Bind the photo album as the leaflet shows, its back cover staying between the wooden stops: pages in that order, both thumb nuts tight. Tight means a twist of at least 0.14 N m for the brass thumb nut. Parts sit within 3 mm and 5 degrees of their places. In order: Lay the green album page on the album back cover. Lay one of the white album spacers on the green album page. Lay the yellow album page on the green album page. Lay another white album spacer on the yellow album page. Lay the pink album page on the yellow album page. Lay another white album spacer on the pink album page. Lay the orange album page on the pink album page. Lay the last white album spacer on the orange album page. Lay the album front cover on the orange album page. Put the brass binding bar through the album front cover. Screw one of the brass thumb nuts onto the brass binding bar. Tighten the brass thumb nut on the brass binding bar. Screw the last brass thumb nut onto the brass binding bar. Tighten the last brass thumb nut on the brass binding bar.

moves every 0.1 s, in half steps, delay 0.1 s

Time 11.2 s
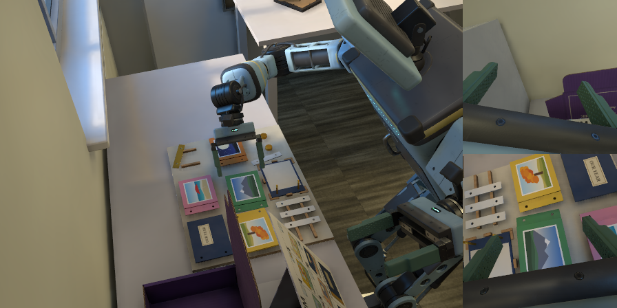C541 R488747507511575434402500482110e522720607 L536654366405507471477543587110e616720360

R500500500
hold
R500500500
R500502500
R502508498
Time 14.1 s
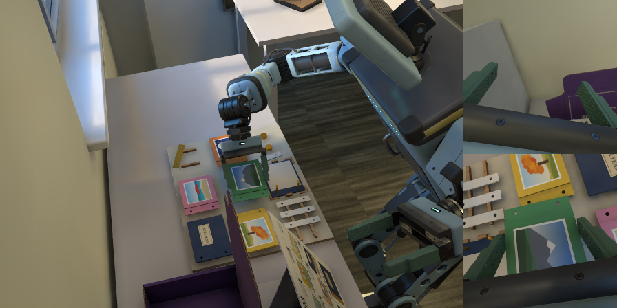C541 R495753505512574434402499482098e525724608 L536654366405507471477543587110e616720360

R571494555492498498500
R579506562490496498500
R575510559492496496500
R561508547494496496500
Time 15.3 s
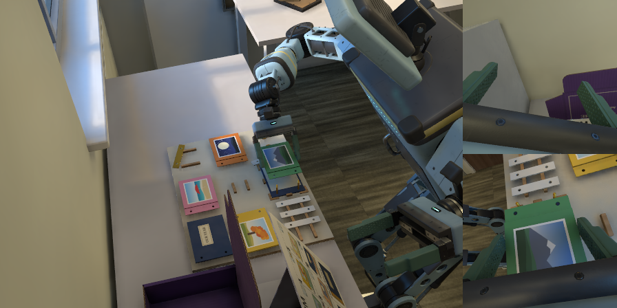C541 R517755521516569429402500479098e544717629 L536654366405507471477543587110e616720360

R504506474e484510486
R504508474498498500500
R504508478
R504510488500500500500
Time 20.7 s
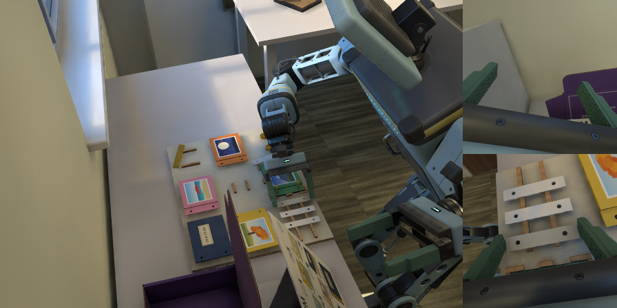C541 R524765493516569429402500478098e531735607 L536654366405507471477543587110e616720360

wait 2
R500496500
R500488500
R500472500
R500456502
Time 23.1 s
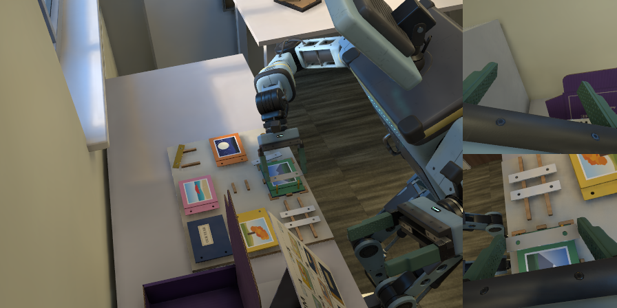C541 R521756507514574434402499478098e533725616 L536654366405507471477543587110e616720360

R502510488506500502500
R502512496
R502510500
hold
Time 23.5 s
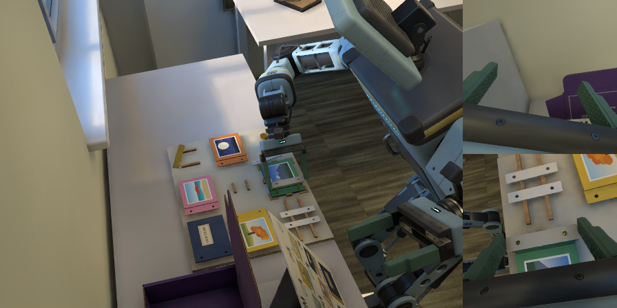C541 R521758504513576436402498478098e531726614 L536654366405507471477543587110e616720360

hold
hold
R500506500
R500510500
R500516500
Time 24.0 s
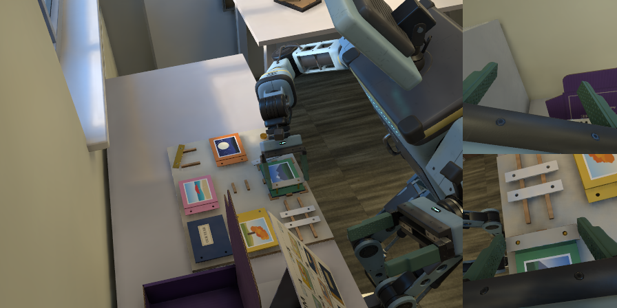C541 R521759504513576436402498478098e532727614 L536654366405507471477543587110e616720360

R500522500
R500524500
R500520500
R500514500
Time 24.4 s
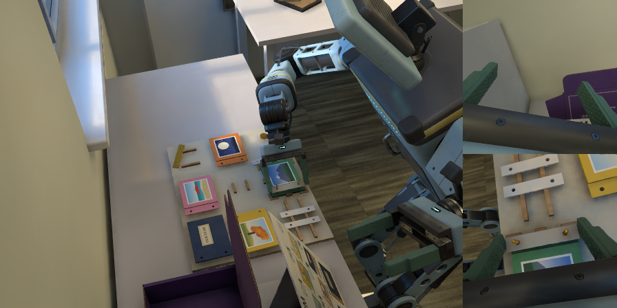C541 R521763504513576436402499478098e533728614 L536654366405507471477543587110e616720360

R500508500500500500510
R500502500500500500504
hold
R500492500
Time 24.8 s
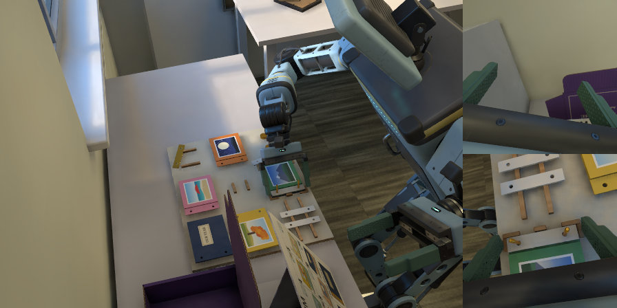C541 R521765504513576436402499478102e533729614 L536654366405507471477543587110e616720360

R500480500
R496462500502502500500
R492448496502508500505
R482448490504518500500
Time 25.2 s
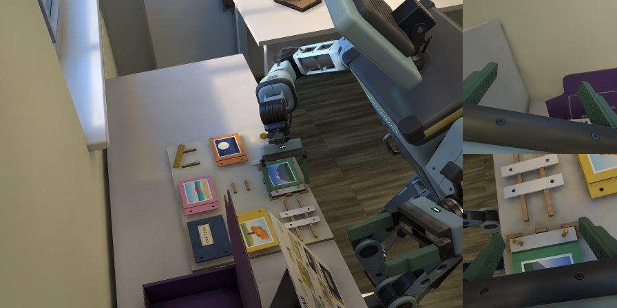C541 R521759504512576437402499480102e531726613 L536654366405507471477543587110e616720360

R470460483506532500507
R460480477510544500500
R457496473514554500500
R460502475514558498500
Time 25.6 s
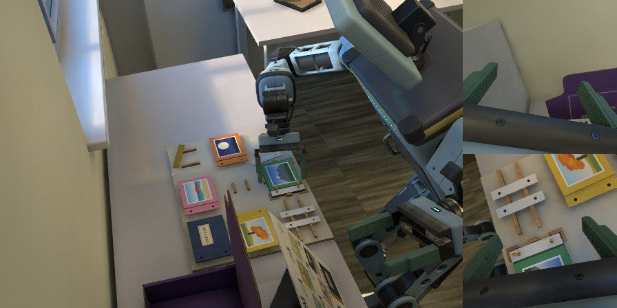C541 R514752501496580440400499505109e525727606 L536654366405507471477543587110e616720360

R468502479512560498500
R476502484512560496500e471512437
R486504488512558494500
R492504494512558494500
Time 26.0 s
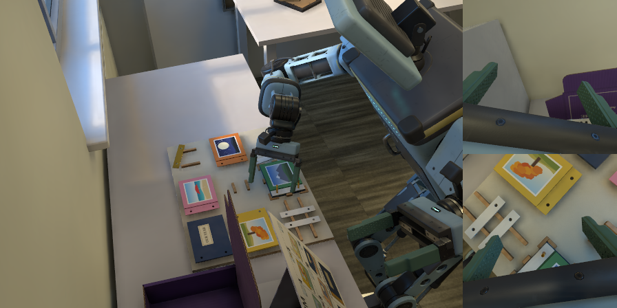C541 R508753496475585454412500547109e519730593 L536654366405507471477543587110e616719360

R498502498512558492500
R500502498510558490500e477498436
R496502496508560490500e469472443
R490502494508560490500e463450449
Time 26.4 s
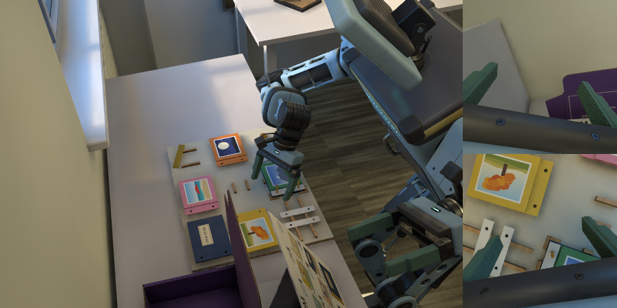C541 R507754496466590474440500580109e514729580 L536654366405507471477543587110e616719360

R488502490506558490500e463442449
R486502488504558488500e469444451
R484502486504558486500e473442455
R484500486502558486500e477438458
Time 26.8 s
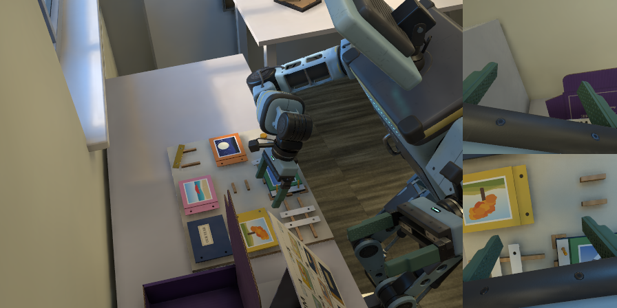C541 R504754493467594494479499598109e507717570 L536654366405507471477543587110e616719360

R486502486500558488500e481440464
R486502484498560488500e485442466
R486500484496558488500e489452470
R486500482494558488500e492462474
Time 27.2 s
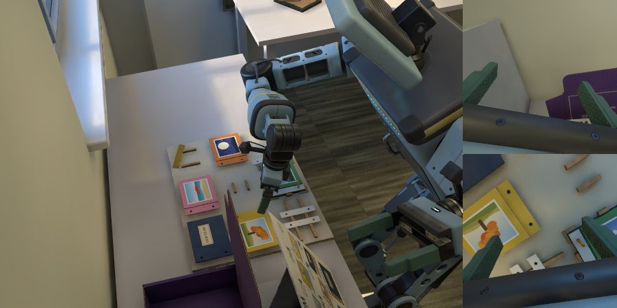C541 R501755490476597506523499597109e504705562 L536654366405507471477543587110e616720360

R488502482494558488500e498484476
R488500480492558488500e500498478
R488502480492558490500e502512482
R486504480490558492500e502514486
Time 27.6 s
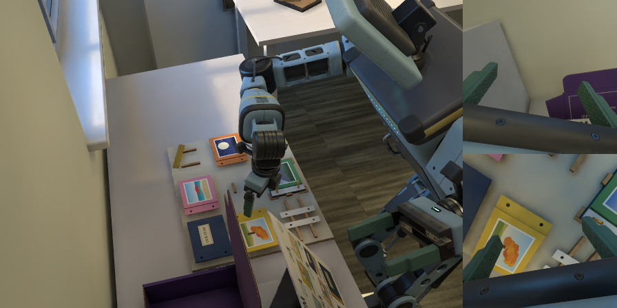C541 R498755486489599509562499579109e504704557 L536654366405507471477543587110e616720360

R486502480490558492500e504514490
R486502480488556494500
R486502480488554496500
R488504484490546496500
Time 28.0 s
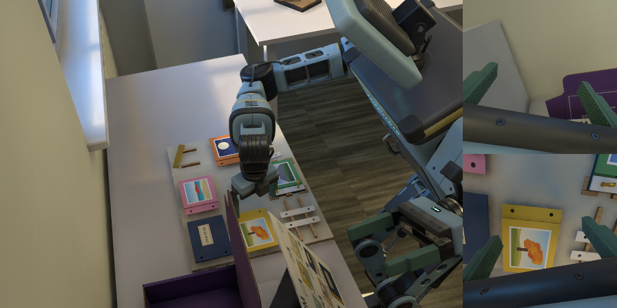C541 R495756482498600505589500546109e505707555 L536654366405507471477543587110e616720361

R490500486492534498500
R494500492496520498500
R498500496498510500500
hold
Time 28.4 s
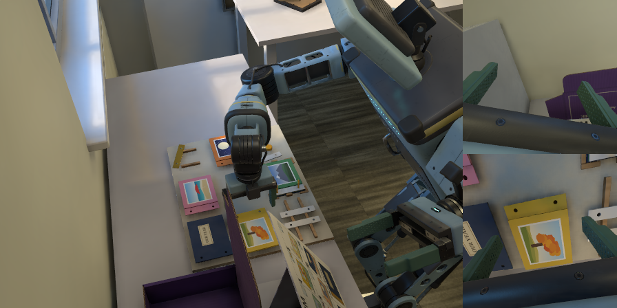C541 R493756479500600500597499525109e505708555 L536654366405507471477543587110e616720361

hold
hold
R498506500
R498512500
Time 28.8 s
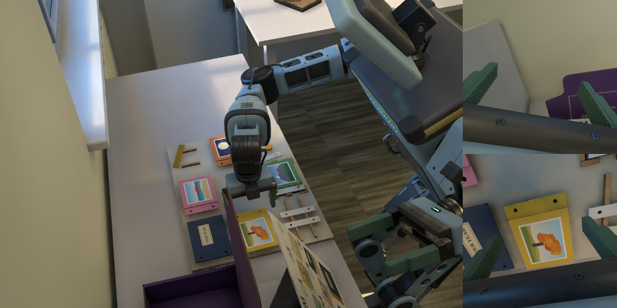C541 R493756479500600500597500524109e505708555 L536654366405507471477543587110e616720361

R500522500
R498530500
R498534500
R500534500
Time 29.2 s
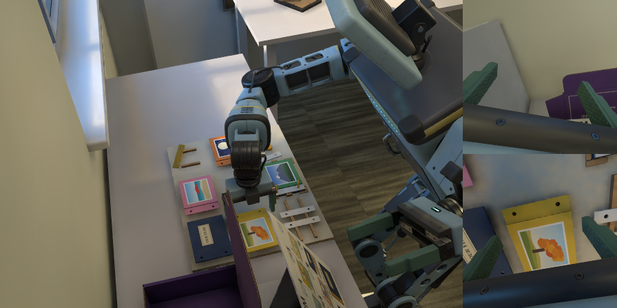C541 R493762479500600500597500524109e506711555 L536654366405507471477543587110e616720361

R500528500
R500520500
R500512500
R500508500498500500493
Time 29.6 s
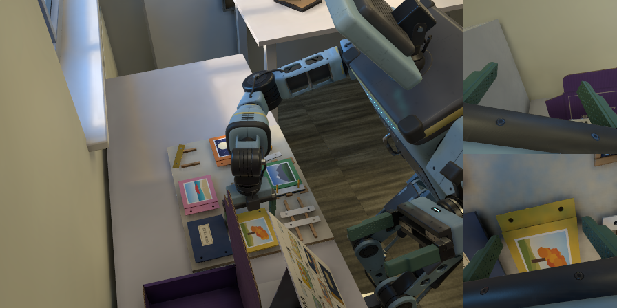C541 R493767479500600500597500524109e506713555 L536654366405507471477543587110e616720361

hold
R500500500500500500493
R500498500500500500493
hold
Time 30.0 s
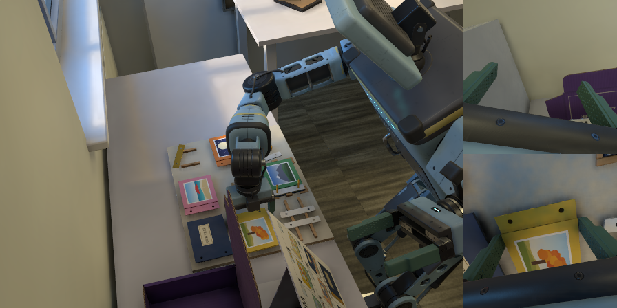C541 R493767479500600499597500524098e506714555 L536654366405507471477543587110e616720361

R500500500500500500493
hold
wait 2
R500494500
R500486500
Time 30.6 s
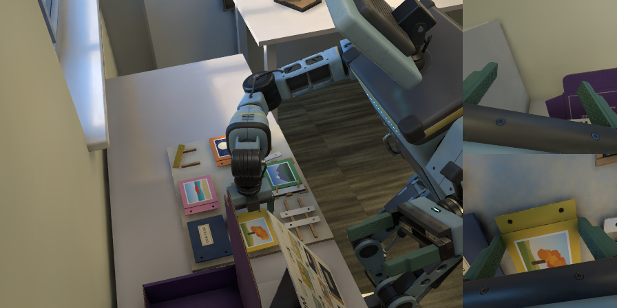C541 R493767479500600499597500524098e506714555 L536654366405507471477543587110e616720361

R500468500
R500454500500498500500
R502446504500490500500
R506448508500478500500
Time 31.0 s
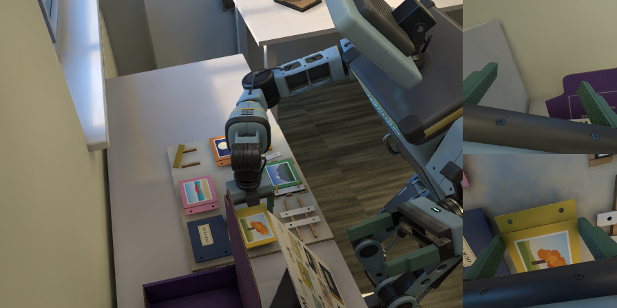C541 R493760479500600499597500526098e505709555 L536654366405507471477543587110e616720361

R510466514500464498500
R514486522500452498500
R516498524500444500500
R516500524500442500500
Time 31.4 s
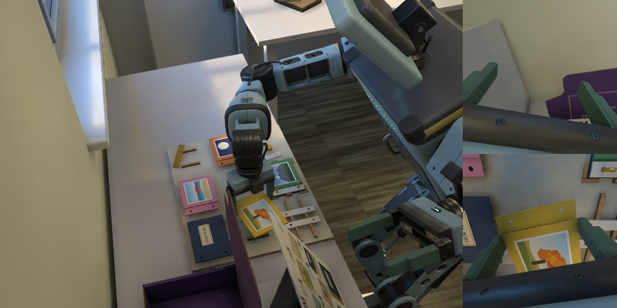C541 R495753483500600499585500553098e504707560 L536654366405507471477543587110e616720361

R518500524500440498500
R518502526500440498500
R516502526500440500500
R516502526500442500500
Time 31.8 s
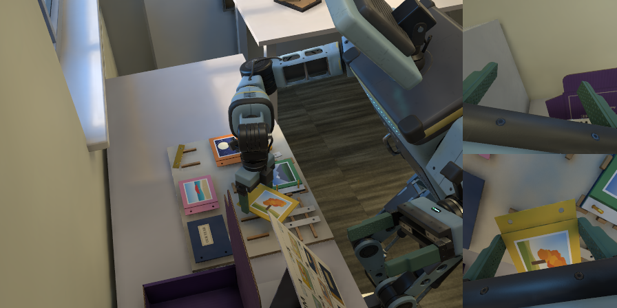C541 R499754488501600499554500584098e504707566 L536654366405507471477543587110e616720361

R518502524500442500500
R518502524500440500500
R516502526500440500500
R516502526500440498500e502490526
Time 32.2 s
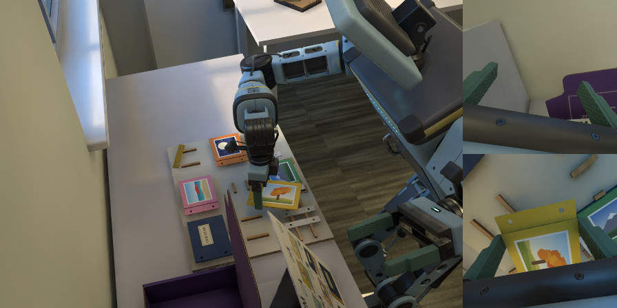C541 R503754494500600500512500599098e505706571 L536654366405507471477543587110e616720361

R516502526502440498500
R518500524500442500500
R518502524500442500500
R518502526500440498500
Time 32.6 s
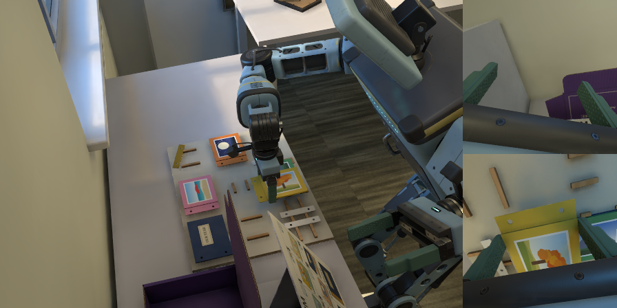C541 R506755499500600500468500595098e505705577 L536654366405507471477543587110e616720361

R516502526500440498500
R516502524500440500500
R518502524500440500500
R518502526500440500500
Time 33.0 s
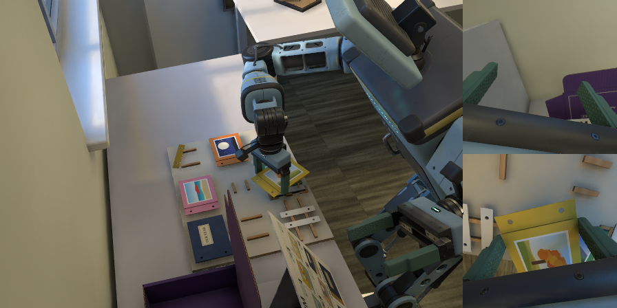C541 R510755505500600500430500571098e507704582 L536654366405507471477543587110e616720361

R516502526500442498500
R516502526500440498500e506490524
R518502526500440498500
R518500524500442500500
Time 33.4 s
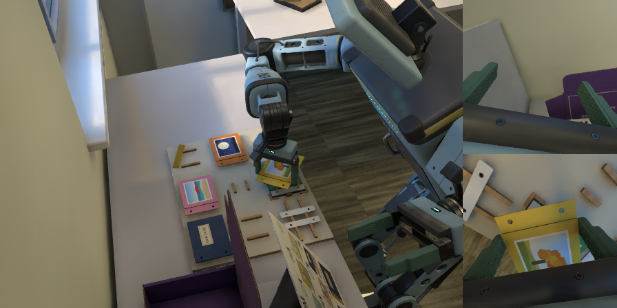C541 R514756510500600500406500534098e508703588 L536654366405507471477543587110e616720361

R516500524500442500500
R516502524500444500500
R514502520500454500500
R510502514500464500500
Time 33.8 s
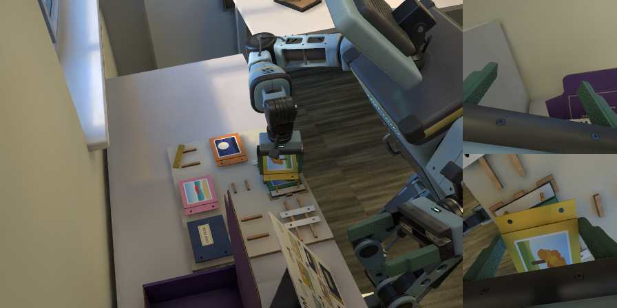C541 R517756516500600500400500492098e510702593 L536654366405507471477543587110e616720360

R506500508500478498500
R502500504502490498500
R500500502
hold
